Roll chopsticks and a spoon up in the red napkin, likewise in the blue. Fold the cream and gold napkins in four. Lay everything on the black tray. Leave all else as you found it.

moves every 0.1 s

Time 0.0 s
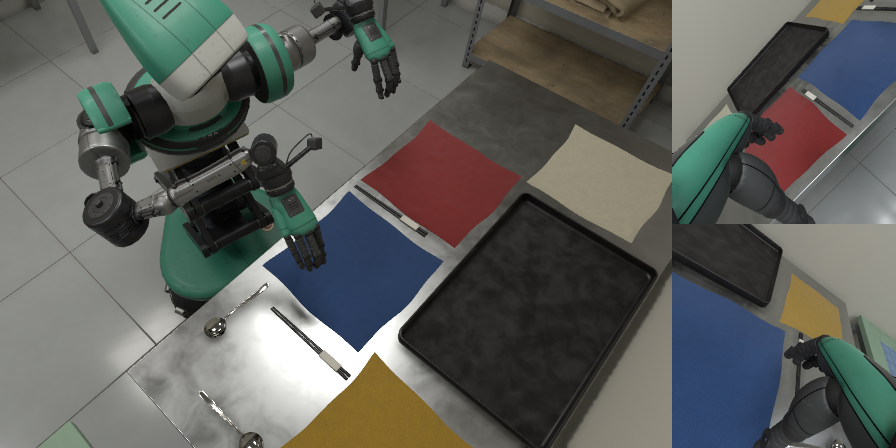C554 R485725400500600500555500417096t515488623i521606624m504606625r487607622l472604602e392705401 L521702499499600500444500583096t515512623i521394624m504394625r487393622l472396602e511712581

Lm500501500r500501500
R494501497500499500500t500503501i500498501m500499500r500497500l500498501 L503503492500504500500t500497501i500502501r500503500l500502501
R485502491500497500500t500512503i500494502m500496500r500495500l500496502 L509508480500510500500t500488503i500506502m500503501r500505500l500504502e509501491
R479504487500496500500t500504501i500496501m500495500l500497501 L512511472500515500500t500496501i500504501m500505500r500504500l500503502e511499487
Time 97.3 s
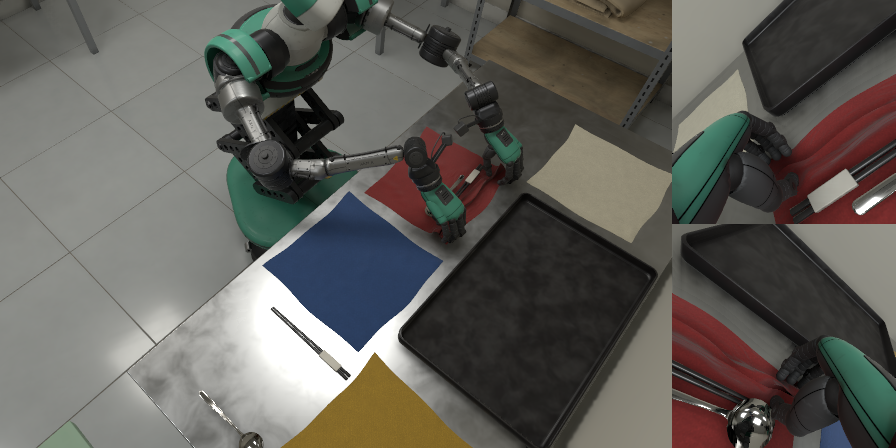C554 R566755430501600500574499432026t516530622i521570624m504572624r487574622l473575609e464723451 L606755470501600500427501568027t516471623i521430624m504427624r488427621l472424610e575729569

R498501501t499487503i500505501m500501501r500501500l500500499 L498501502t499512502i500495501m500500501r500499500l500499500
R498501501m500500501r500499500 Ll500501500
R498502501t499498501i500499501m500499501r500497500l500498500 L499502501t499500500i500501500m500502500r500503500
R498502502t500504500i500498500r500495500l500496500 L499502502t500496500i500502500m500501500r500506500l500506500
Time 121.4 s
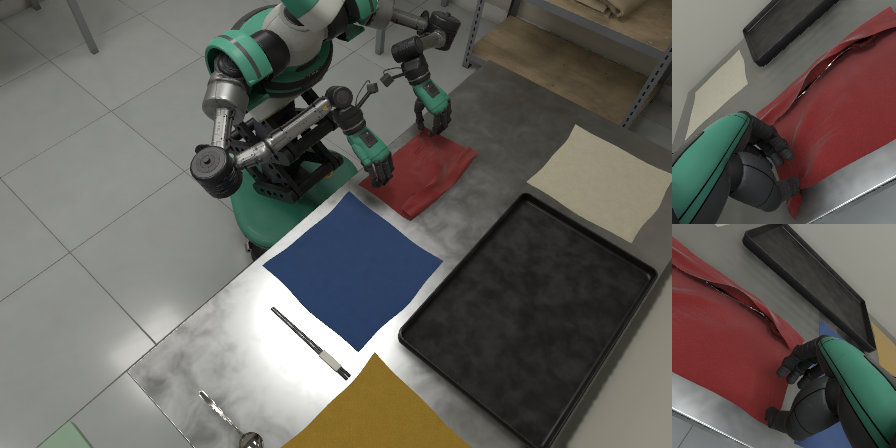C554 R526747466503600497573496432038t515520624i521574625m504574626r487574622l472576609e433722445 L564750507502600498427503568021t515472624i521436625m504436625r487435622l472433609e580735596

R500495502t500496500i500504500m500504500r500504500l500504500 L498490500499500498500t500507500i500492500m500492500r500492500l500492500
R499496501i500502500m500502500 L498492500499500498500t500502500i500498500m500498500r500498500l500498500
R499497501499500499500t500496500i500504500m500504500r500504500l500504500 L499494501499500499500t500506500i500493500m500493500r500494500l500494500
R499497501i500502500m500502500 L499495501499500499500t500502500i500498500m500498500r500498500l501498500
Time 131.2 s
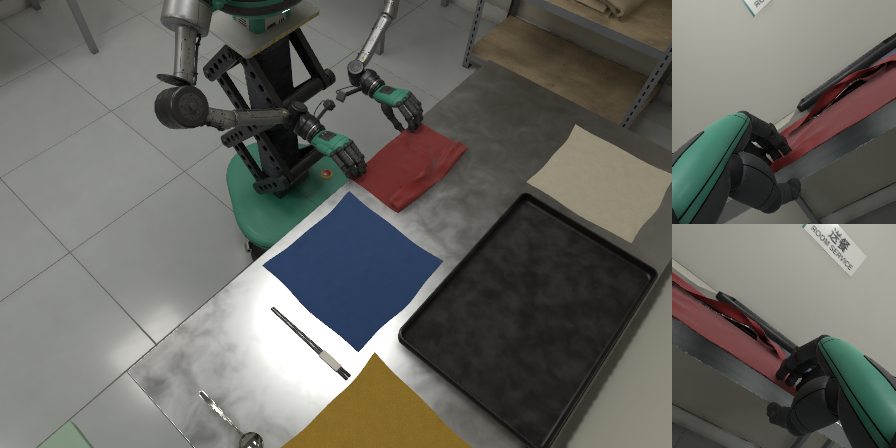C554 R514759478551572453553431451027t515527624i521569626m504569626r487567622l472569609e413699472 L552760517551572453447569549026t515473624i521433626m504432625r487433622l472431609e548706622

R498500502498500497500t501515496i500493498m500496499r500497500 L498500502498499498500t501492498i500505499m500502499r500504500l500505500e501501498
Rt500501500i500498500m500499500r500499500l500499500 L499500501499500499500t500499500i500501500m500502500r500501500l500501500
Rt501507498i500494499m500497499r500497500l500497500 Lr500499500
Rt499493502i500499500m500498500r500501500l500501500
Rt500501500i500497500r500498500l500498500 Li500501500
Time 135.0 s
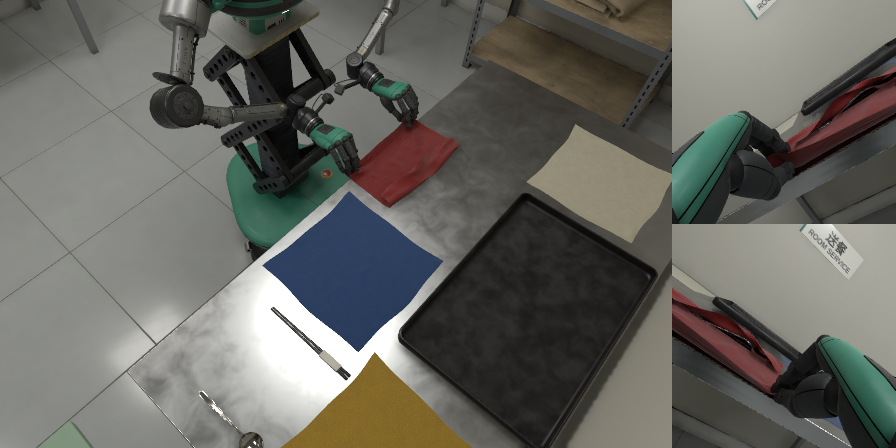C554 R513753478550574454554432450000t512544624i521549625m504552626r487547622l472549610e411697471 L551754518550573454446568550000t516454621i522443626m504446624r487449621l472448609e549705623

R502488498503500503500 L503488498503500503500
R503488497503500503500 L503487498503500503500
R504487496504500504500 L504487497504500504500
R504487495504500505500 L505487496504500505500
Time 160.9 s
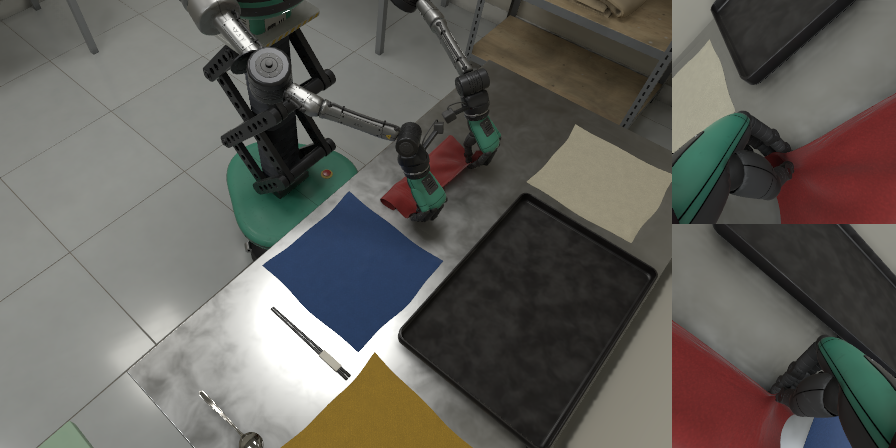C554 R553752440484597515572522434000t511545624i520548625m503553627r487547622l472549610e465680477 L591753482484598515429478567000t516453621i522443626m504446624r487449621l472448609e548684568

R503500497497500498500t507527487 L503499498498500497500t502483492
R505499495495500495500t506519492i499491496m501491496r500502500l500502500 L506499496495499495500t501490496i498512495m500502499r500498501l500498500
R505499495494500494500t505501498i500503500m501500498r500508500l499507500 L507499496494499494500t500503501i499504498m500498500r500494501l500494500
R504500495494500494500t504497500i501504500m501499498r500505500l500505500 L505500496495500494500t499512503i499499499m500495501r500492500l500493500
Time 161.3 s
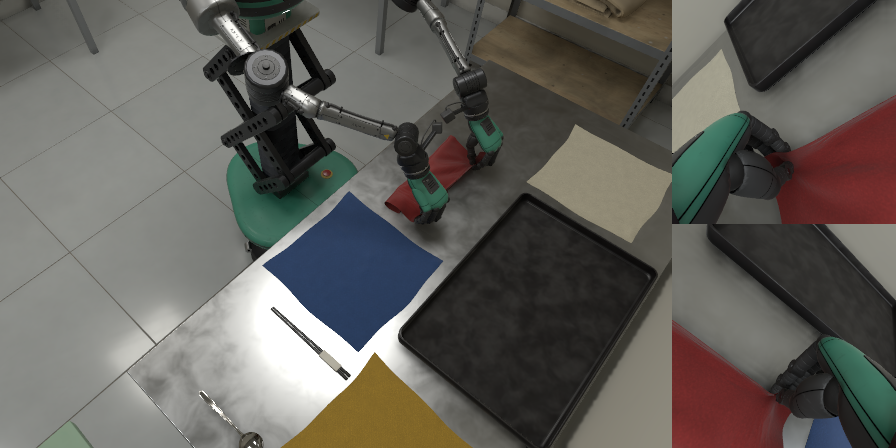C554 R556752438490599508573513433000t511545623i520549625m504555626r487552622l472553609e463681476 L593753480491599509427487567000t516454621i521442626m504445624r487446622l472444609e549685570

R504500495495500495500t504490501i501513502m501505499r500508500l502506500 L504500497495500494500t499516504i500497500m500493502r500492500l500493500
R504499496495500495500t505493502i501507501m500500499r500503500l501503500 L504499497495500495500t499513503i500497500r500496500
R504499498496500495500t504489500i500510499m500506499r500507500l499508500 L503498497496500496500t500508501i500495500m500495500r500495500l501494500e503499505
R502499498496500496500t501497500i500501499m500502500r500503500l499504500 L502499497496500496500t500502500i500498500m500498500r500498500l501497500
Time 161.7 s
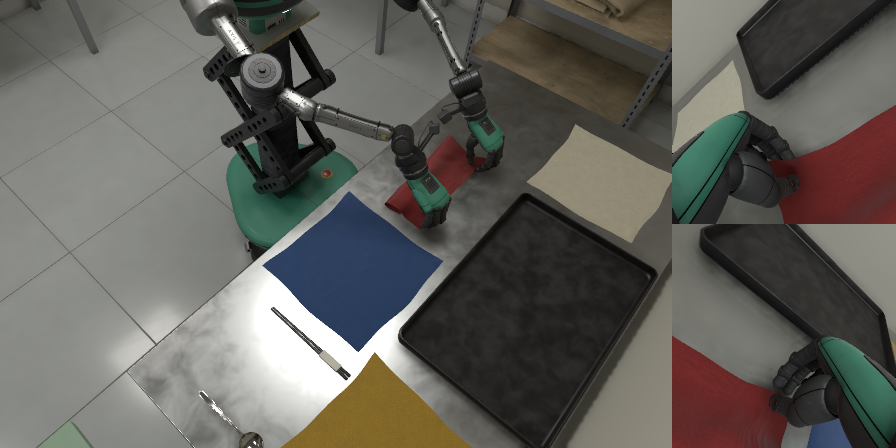C554 R557752436497600502574503432010t516534625i521560625m504558625r487558622l472560609e461682474 L595752479498600503427497568016t515469625i521438625m504438625r487438622l472436609e551686573

R501499498497500496500t499494500i500505500m500507500r500507500l500507500 L502499498496500496500t500503500i500496501m500496500r500495500l500495500
R501500499498500497500t499498500i500502500m500504500r500504500 L501499499497500497500t500501500i500498500m500498500r500497500l500497500
R501499499498500497500t499493500i500507500m500507500r500508500l500508500e497498497 L501498499498500498500t500504500i500496500m500496500r500495500l500495500
R500498499 L500498499498500499500m500497500
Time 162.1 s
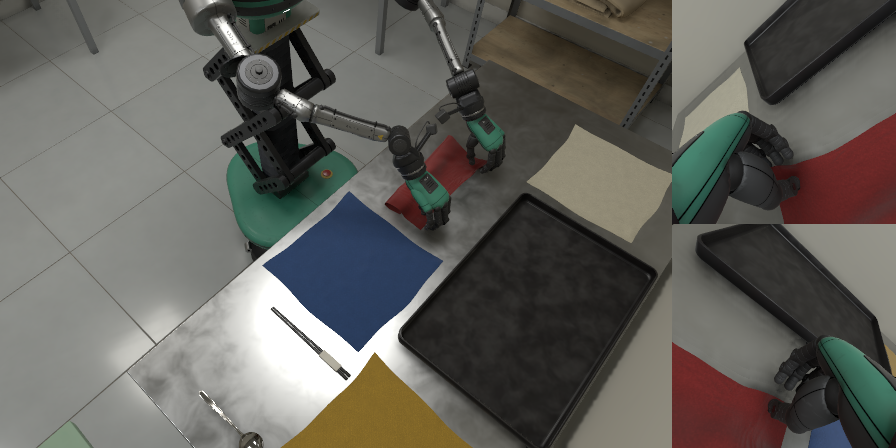C554 R558752436502600498574497432021t515529625i521565625m504565625r487566622l472567610e459682473 L596752478503600499427503568023t515472625i521434625m504434625r487433622l473431609e552686575

R499494499499500499500 L500495500499501499500
R498490501500499499500 L499491502499502499500
R497484501500497499500 L498484502499503499500
R496481502500496499500 L496480502499504500500
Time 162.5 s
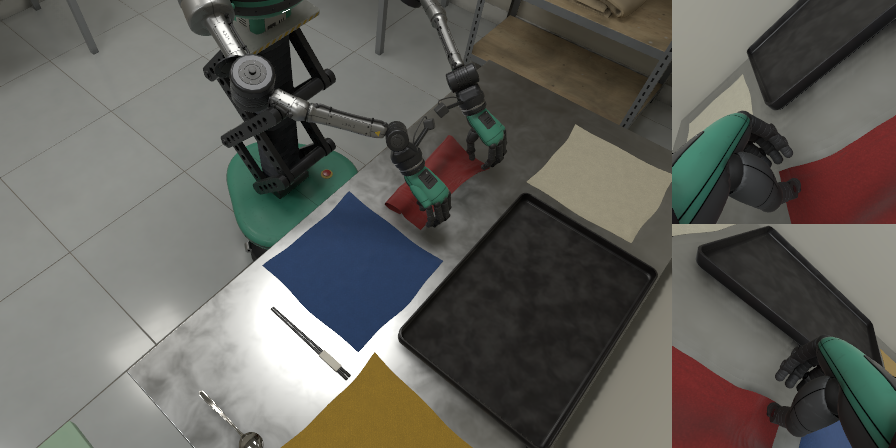C554 R557747436503600497575496434026t515526625i521568625m504567625r487568622l472570609e456680471 L595747478504600497429505570025t515474625i521433626m504433625r487432622l473430609e554686578

R494479502499495499500 L495477501499505500500
R493479502499494500500 L495478502500505499500
R493482502500494500500 L495483501500506499500
R493487502500493500500 L495488502500506500500
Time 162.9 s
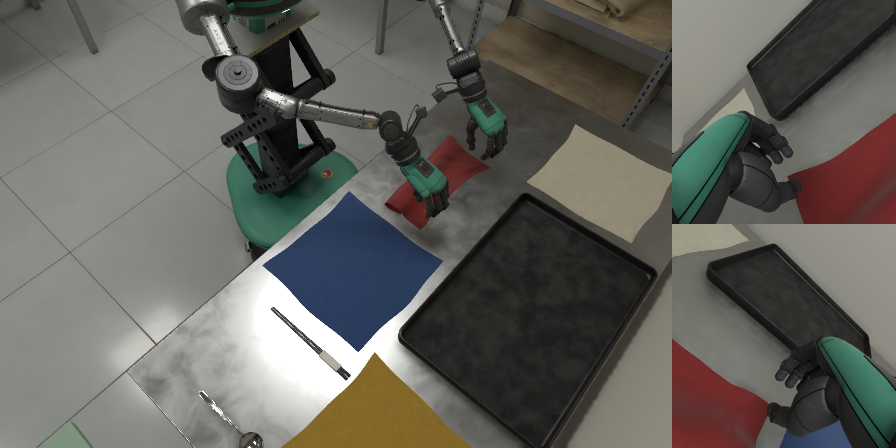C554 R554739437504600497581495441026t515526625i521568625m504567625r487568622l472570609e450678467 L593739479504600496435506576026t515474625i521433626m504433625r487432622l473430609e557684582

R493493501500493500500 L495494501500507500500
R493496501500493500500m500501500l500501500 L494497501500507500500i500499500
R492498501500493500500 L493500501500507500500
R491499501500493499500 L492500500500507500500
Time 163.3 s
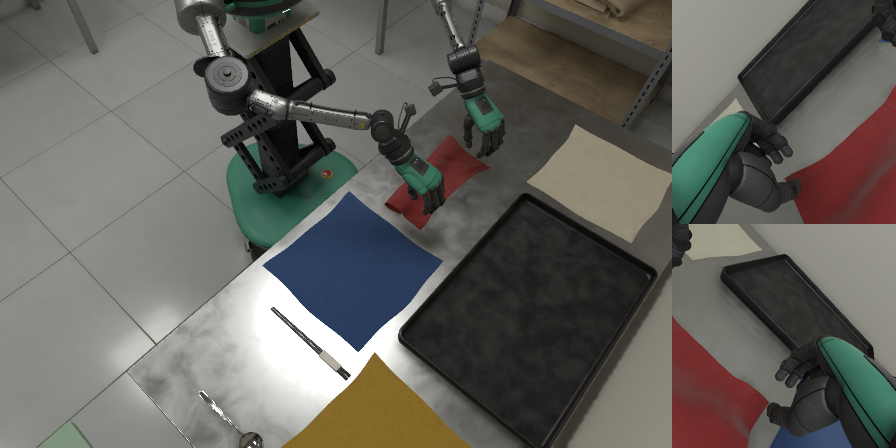C554 R551737437505600497587494450027t515526625i521568625m504568625r487568622l472570609e445677464 L590738479504600496443506582026t515474625i521432626m504433625r487432622l473430609e558684584

R490499500501493499500 L492500500501508500500
R489499500500492499500 L491499500501508500500t500501500m500499500r500499500l500499500
R489498499500491499500 L490499499500509500500
R488499499500491500500 L489500499500509500500e503497503
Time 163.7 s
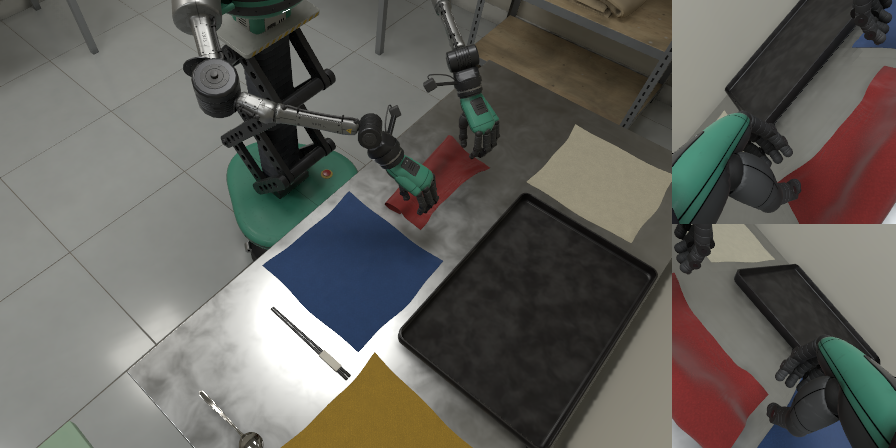C554 R547737437507600498592493461027t515526625i521568625m504568625r487568622l472570609e439677463 L586738479503600496455505589027t515474625i521432626m504432625r487431622l473429609e558684585

R487499500500490500500e487495495 L488500499500509500500
R486499499501490499500t500499500i500501500r500501500 L488499498500510500500
R486498498501490499500 L487499498500511501500
R485499499500489499500 L486499498500511501500
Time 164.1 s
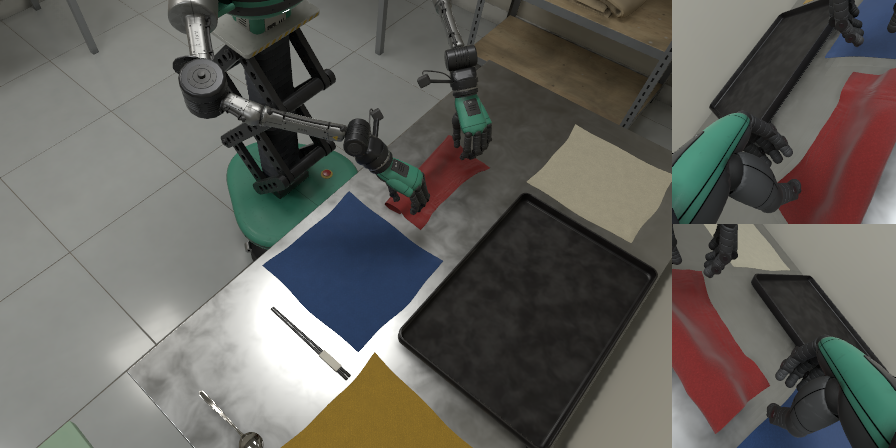C554 R541736436508600499597492476028t515525625i521568625m504568625r487569622l472570609e433676461 L581738478502600496469505595027t515474625i521432626m504432625r487431622l473429609e559683586

R484499499500488499500 L485500498501511500500
R483499498500488499500m500501500l500501500 L484500497501512500500i500499500m500499500
R483499498500488499500 L484499497500512500500
R482499498501488499500 L483499497500512500500
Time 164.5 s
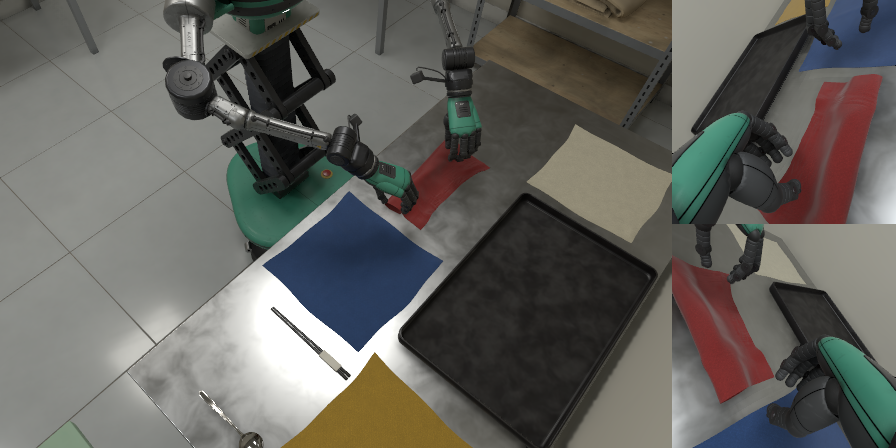C554 R534736436509600501599491494028t515525625i521568625m504569625r487569622l472571609e427676460 L574738476502600496486504599028t515474625i521431626m504431625r487431622l473429609e559683585

R481499497501487499500 L482500496500513500500
R480499497500486499500r500501500 L482499496500514500500t500501500r500499500l500499500
R479500497500486499500 L482499496501514500500
R479500496500486499500 L481499496501514500500
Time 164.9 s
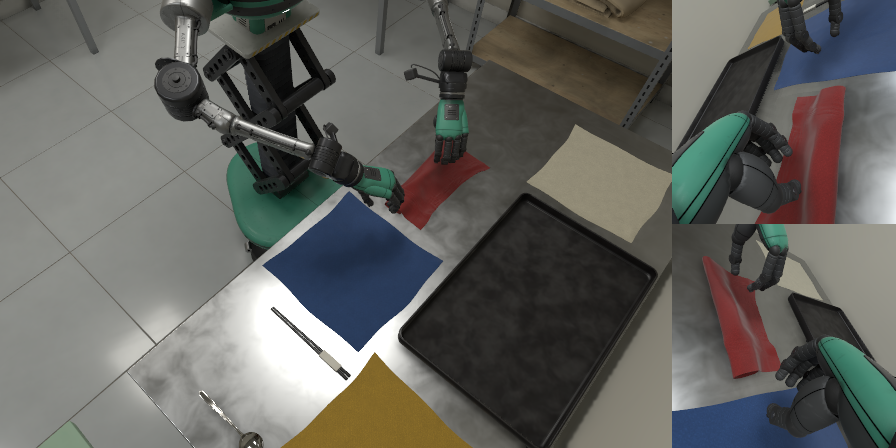C554 R525736435511599503598489514029t515525625i521568625m504569625r487570622l472571609e421677460 L566738474502600497507503600029t514475625i521431626m504431625r487430622l472429609e557684583

R478500496500486499500 L480499495500514500500
R478499497500485499500t500499500i500501500m500501500l500501500 L479500495500515500500
R477500496501484499500 L478500495501516500500
R477499496501484499500 L478500495501516500500
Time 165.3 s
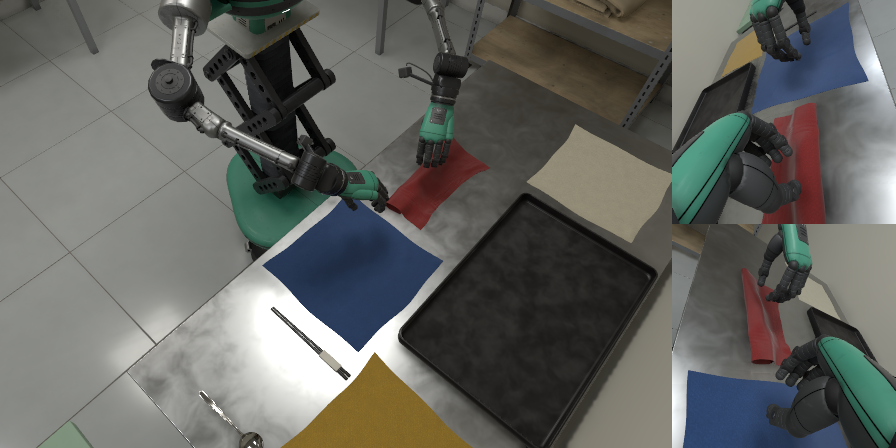C554 R515736433512599507593487536030t515524625i521569625m504570625r487570622l472572609e418678461 L557738472501600498529502596029t514475625i521431626m504431626r487430622l472429609e555684578

R476500496500483499500 L477499494500516500500
R475500496500483498500 L477499494500516500500t501501500i500499500m500499500r500499500l500499500
R475500496500483498500 L476499494501517500500
R474500495500483499500e503496498 L475499494501518500500
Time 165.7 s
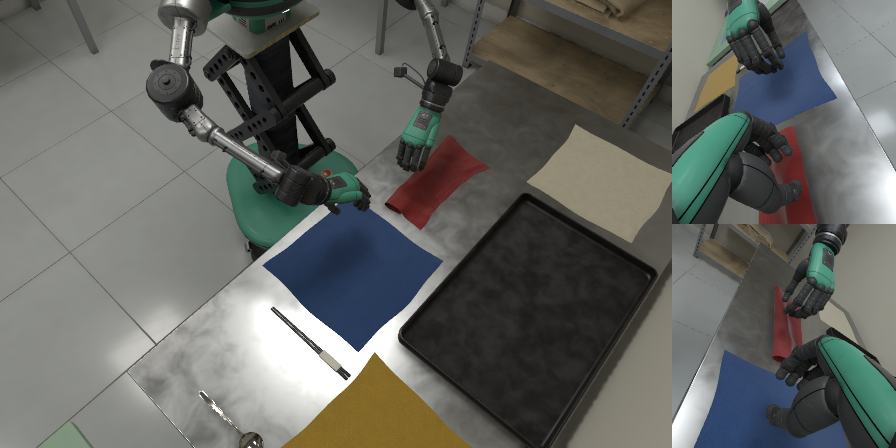C554 R504736431513599510580484558030t515524625i521569625m504570625r487570622l472572609e417679461 L547738469500600499552501585031t515476625i521430626m504430626r487430622l472428609e551684572

R474500495501482499500 L474500494501518500500
R475499495501483499500 L476500494500517500500
R485500498500489499500 L485500496500511500500
R495500500500496500500
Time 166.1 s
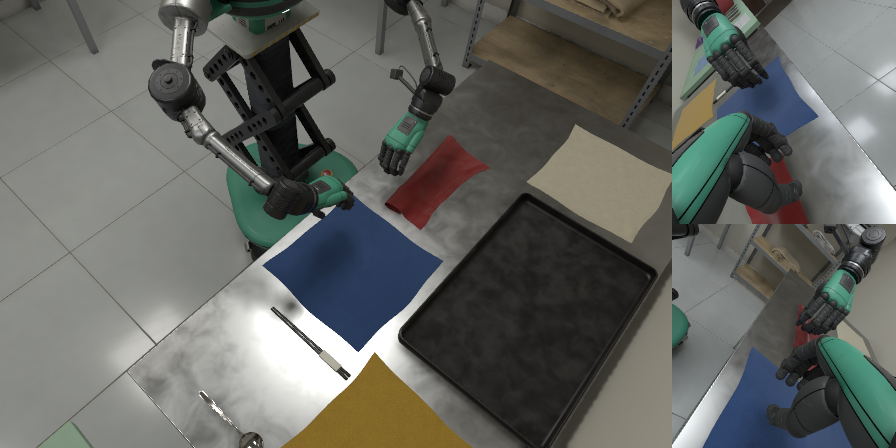C554 R496736430513598513567482572030t515524625i521569625m504570625r487570622l472572609e419678461 L538738467500600500568500573031t515476625i521430626m504430626r487429622l472428609e545683565

hold
hold
R500499500
hold
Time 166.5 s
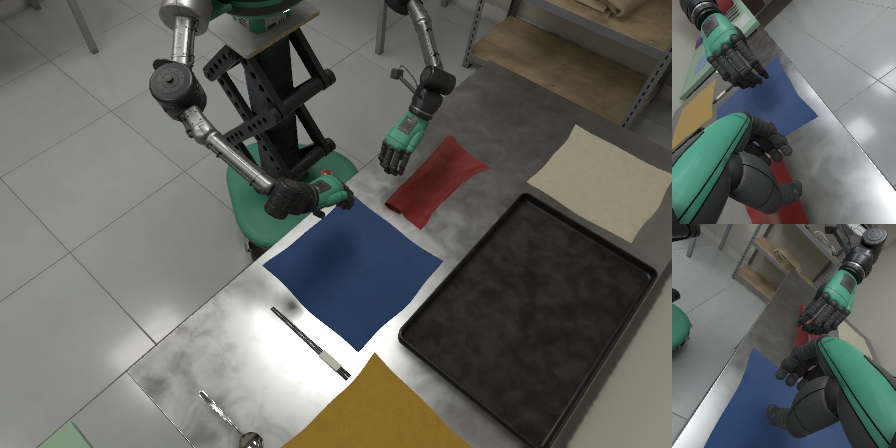C554 R496736430512598513567483572030t515524625i521569625m504570625r487570622l472572609e419678461 L539738467500600500568500573031t515476625i521430626m504430626r487429622l472428609e545683565

hold
hold
L501500500
hold
hold
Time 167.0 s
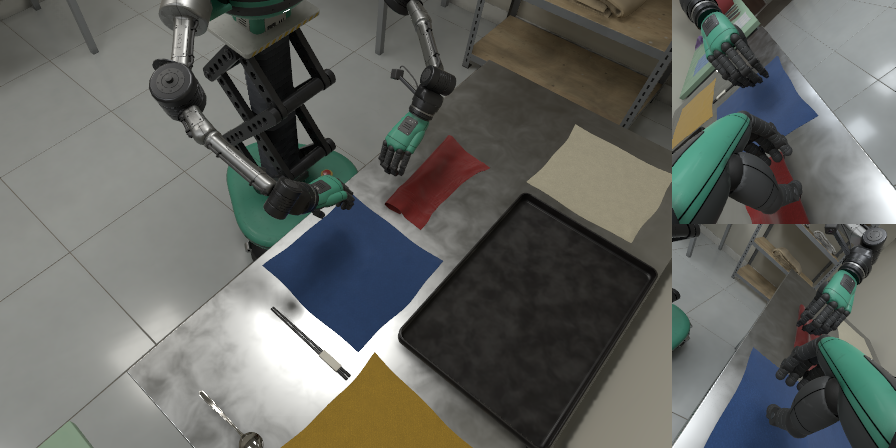C554 R496736430512598513567483572030t515524625i521569625m504570625r487570622l472572609e419678461 L539739467500600500568500573031t515476625i521430626m504430626r487429622l472428609e545683565

hold
L502500501500494500500t500502500i500498500m500499500r500499500l500498500
L505500502500488500500m500498500r500498500
L507501503500486500500t500503500i500497500m500497500r500497500l500497500e511501513
